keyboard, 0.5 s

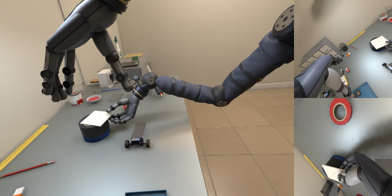R -198 335 579, -91 3 -41, -1 99 10, 16, tips 15 32 124, 21 62 126, 4 63 125, -12 62 122, -27 65 109. L -105 95 263, 0 100 0, 100 0 -9, 96, tips 15 12 123, 21 -106 124, 4 -106 125, -13 -107 122, -28 -104 102. Camera 410, -5 43 90, 99 12 0

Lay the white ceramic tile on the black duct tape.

R> d25 w12 k5 x1
